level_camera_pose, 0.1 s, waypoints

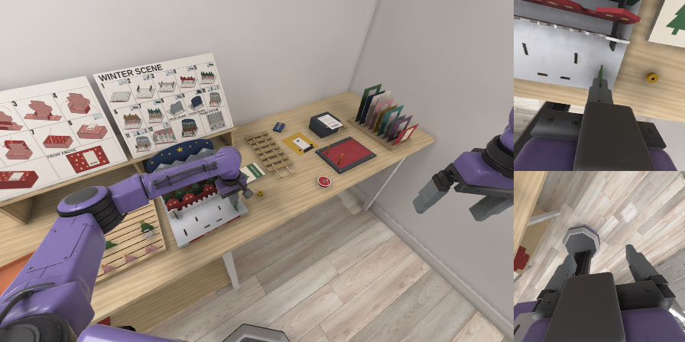R 372 342 215, 0 100 0, 99 0 -16, 94. L -85 636 433, 0 100 0, 85 0 52, 3. Base. Camera 702, 0 74 68, 100 0 0
R593585304500600500599500484094 L479659358500600500585500552003 B500500500

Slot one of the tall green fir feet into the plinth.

L479661358500600499585500553000
